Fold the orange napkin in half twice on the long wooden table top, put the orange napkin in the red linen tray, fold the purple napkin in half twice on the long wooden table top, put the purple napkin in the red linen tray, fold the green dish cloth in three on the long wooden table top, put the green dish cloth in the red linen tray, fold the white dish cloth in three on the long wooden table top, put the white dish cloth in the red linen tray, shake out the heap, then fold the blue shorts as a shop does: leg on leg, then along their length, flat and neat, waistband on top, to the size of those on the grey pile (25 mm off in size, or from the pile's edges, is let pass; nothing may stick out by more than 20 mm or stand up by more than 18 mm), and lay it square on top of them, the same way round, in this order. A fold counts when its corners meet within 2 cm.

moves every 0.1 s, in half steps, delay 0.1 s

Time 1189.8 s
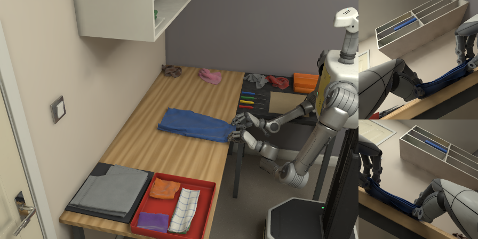C532 R581794704410543503458410511000t517539634i525554636m507556637r489552632e712770732 L572794667419543540542590489000t517459635i526443636m509441637r489449632e629773560

R478458502498500488500t506545476 L478458504498500488500t507455474
R478460506498500488500t506545475i492473485 L476460506498500488500t507455474
R478462506496500488500t506545475 L476462504498500488500t507455474
R478462504496500488500t506545475 L478462504498500488500t507455474e484492500
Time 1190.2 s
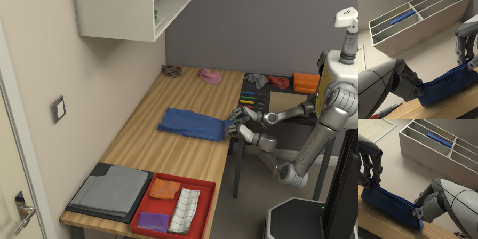C532 R576786705414551502449415513000t517539634i526554636m507556637r489552632e713772728 L567786668424551539551585487000t517459635i526444636m509441637r489449632e627773559

R476460504498502490500t506545476 L476462502498500490500t507455474
R476462504498502492500t506545476 L476464502498500492500t507455474
R478466502498500492500t506545476 L480468502498500492500t507455474
R480466502t506545476e465538302 L484472504498500492500t507455474
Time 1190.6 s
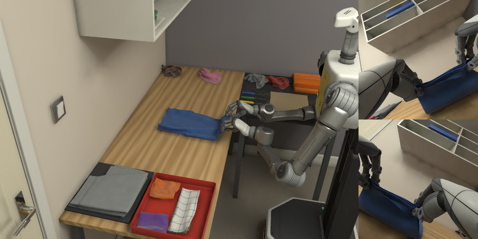C532 R570779706418558500443419514000t517539635i526554636m507556637r489552632e711780706 L562779670428558538557581486000t517459635i526444636m509441637r489449632e624771560

R486470502500500496500t506545476e447518312 L482472502498500494500t507455474
R484474504500502492500t506545475e443504380 L480472502498500494500t507455474
R484480506498502490500t506545475e452500442 L482476504498500492500t507455474
R486482506498500492500t506545475e466500478 L486480506t507455474
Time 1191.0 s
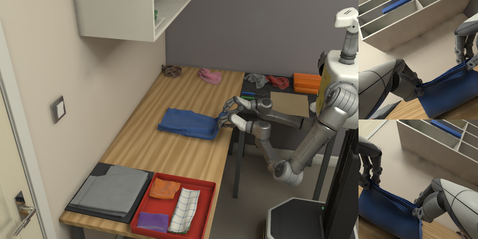C532 R567774707421562500439422515000t517539635i526554636m507556637r489552632e701782679 L557774670431562537561577484000t517459635i526444636m509442637r489449632e621770561

R492486504498500496500t506545475e478500490 L492484504500500496500t507455474
Rt506545475 Lt507455474
Rt506545475 L502496498500500500500t507455474
Rt506545475 L502498498t507455474
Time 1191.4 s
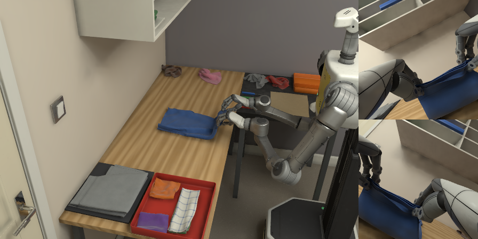C532 R566772707422563500438423516000t517539635i526554636m507556637r489552632e698782677 L556772671432563537563576484000t517459635i526444636m509442637r489449632e620769562

Rt506545475 Lt507455474
Rt506545475 Lt507455474
R498494496500500502500t506545475 L498494496500500502500t507455474
R492488492502500504500t506545475e494502516 L492488492500500504500t507455474
R484480488502500506500t506545475e492502532 L482480488502500508500t507455474
R476474486502500510500t506545475e488502542 L476474484502500510500t507455474
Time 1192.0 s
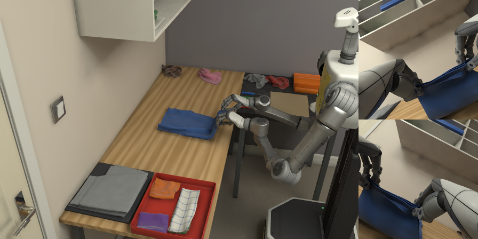C532 R564771706421562500439422515000t517539635i526554636m507556637r489552632e697782680 L555771670431562537561578484000t517459635i526444636m509442637r489449632e619768561

R470468482504500512500t506545475e484500546 L470470480504500512500t507455474
R468466480504500514500t506545475e478500540 L468466478504500514500t507455474
R466462478504500516500t506545476e472500532 L466464478504500514500t507455474
R466464478504500516500t506545476e468500528 L466462478504500514500t507455474
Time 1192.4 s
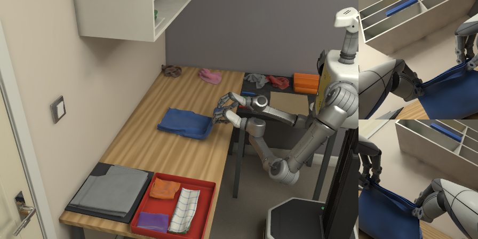C532 R557764703416554502446417514000t517539635i526554636m507556637r489552632e693782688 L548764666425554538554583486000t517459635i526444636m509442637r489449632e615765557

R468464480502500514500t506545475e468498530 L466464478502500514500t507455474
R472468480502500512500t506545475e470496530 L470468480502500514500t507455474
R478472484502500510500t506545475e474496526 L476474484504500510500t506455474
R484478490502500508500t506545475e478496522 L484480488502500508500t506455474
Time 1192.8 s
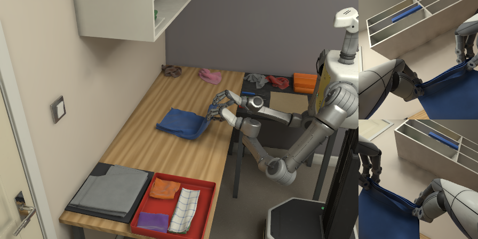C532 R550757698411546503455412512000t517539635i526554636m507556638r489552632e687782693 L540757662421546539545588488000t517459635i526444636m509441637r489449632e610761554

R492488492t506545475e486498514 L492486492t506455474
R498494496t506545475e492498508 Lt506455474
R502496500t506545475e496500506 Lt506455474
Rt506545475e496500506 L502498500t506455474
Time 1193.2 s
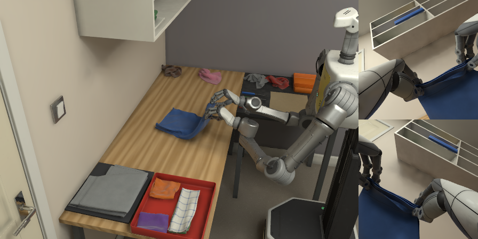C532 R548755697410544503457411511000t517539635i526554636m507556638r489552632e686782694 L538755661420544540543589489000t517459635i526444636m509441637r489449632e610761553

Rt506545475e496500504 Lt506455474
R502498500500500502500t506545475 Lt506455474
Rt506545475 Lt506455474
Rt506545475 Lt506455474
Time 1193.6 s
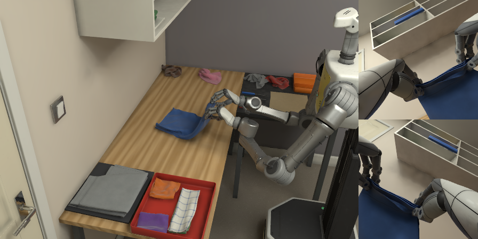C532 R548755697410543503457410511000t517539635i526554636m507556638r489552632e686782695 L538755661420544540543589489000t517459635i526444636m509441637r489449632e610761553

Rt506545475 Lt506455474
Rt506545475 Lt506455474
Rt506545475 Lt506455474
R502496500t506545475 L502496498500500502500t506455474
R496490502502500504500t506545475 L496492500502500506500t506455474
R488484504502500508500t506545475 L488486502502500508500t506455474
R486484504502500510500t506544475 L484482504502500508500t506455474
